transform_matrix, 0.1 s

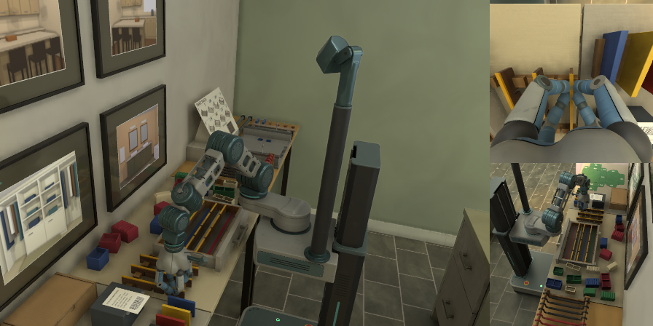R 361 394 824, 0 0 -100, 69 72 0, 7, tips 0 -13 156, 13 0 156, 0 13 156, -13 0 156. Base. Camera -83 1344 1749, 22 -88 -41, -96 -28 7
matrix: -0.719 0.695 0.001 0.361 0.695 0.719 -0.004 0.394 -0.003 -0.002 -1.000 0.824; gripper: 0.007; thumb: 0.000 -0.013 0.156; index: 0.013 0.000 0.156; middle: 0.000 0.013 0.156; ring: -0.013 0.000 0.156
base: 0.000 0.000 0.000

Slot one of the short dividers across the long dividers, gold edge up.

matrix: -0.719 0.695 0.001 0.361 0.695 0.719 -0.004 0.392 -0.003 -0.002 -1.000 0.840; gripper: 0.000; thumb: 0.000 0.009 0.141; index: -0.022 0.000 0.129; middle: 0.000 -0.022 0.129; ring: 0.022 0.000 0.129
